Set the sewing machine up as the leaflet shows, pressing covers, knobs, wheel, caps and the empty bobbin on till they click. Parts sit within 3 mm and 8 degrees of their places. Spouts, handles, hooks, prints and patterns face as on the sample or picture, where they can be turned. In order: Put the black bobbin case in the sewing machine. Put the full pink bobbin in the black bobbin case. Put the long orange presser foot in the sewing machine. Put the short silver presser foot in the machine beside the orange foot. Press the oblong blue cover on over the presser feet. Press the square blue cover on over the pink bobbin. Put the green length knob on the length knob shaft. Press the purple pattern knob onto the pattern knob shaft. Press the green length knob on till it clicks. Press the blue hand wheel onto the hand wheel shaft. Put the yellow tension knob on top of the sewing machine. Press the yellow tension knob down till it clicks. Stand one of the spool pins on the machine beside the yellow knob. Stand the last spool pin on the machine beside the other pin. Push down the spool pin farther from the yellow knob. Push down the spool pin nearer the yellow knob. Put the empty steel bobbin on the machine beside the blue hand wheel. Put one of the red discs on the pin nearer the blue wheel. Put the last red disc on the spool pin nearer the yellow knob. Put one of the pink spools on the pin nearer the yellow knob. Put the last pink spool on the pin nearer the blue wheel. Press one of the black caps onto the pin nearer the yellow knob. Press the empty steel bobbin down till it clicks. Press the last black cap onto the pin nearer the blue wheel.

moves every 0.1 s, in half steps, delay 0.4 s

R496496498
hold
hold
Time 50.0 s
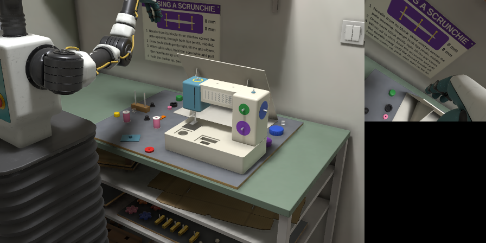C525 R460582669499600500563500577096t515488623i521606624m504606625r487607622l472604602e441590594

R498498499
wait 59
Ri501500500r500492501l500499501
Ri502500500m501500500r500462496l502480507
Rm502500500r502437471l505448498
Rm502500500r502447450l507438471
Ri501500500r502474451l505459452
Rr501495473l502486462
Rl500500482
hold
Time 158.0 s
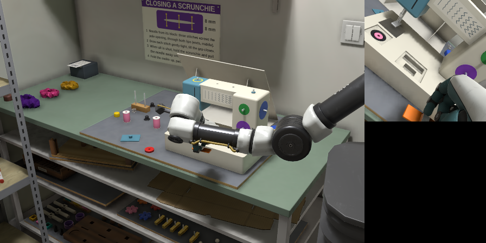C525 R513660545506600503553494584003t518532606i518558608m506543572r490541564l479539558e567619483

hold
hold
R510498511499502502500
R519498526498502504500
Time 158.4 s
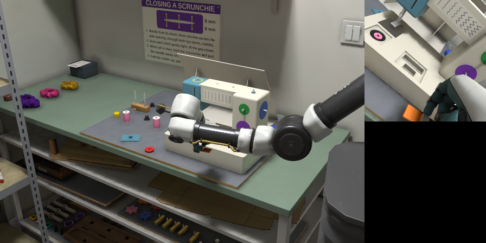C525 R513660545506600503553494584003t518532606i518558608m506543572r490541564l479539558e567618483

R525498536498504504500
R522500533
R515498520499502502500
hold
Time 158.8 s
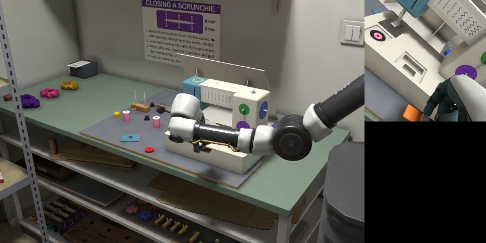C525 R513660546505600503554495584003t518532606i518558608m506543572r490541564l479539558e567619483

hold
R502496496
hold
hold
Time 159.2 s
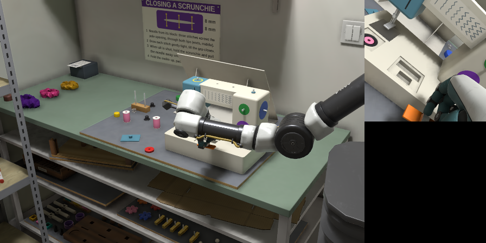C525 R517661552504600502555497583003t518532606i518558608m506543572r490541564l479539558e570619487

hold
B505496500
B514490500
B521484500
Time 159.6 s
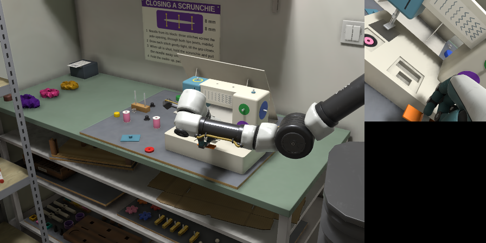C525 R517661552503600502555497583003t518532606i518558608m506543572r490541564l479539558e570620487

R495502506500500500500 B522484500
B515489500
hold
hold
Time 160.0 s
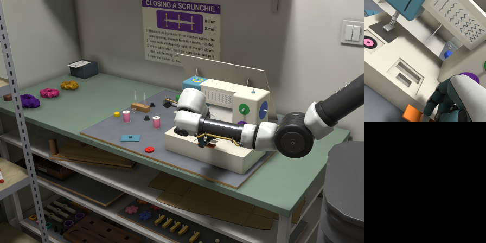C525 R516660554503600502555497583003t518532606i518558608m506543572r490541564l479539558e567620493

hold
hold
hold
hold
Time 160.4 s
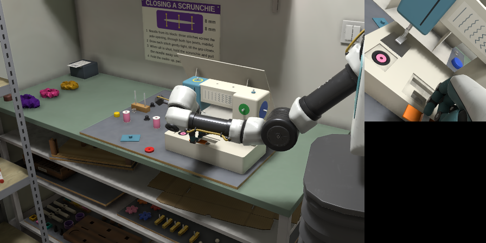C525 R510662563504600501555497583003t518532606i518558608m506543572r490541564l479539558e564620497

hold
hold
hold
hold
